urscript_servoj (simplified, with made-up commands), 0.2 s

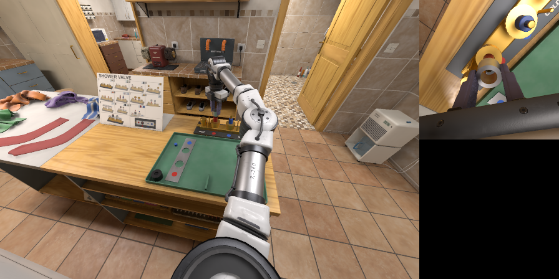R joints 10 103 -88 46 -82 101 72, 896 155 995, 1 0 -100, -57 -82 0, 34. Torso joints 582. Base. Camera 251 21 1381, 72 19 -67, 25 -97 0
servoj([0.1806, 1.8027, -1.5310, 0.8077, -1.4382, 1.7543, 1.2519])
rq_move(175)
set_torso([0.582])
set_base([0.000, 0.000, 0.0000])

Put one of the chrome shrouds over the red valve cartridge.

servoj([0.1920, 1.7926, -1.5314, 0.8305, -1.4441, 1.7357, 1.2268])
rq_move(252)
set_base([0.000, 0.000, 0.0002])
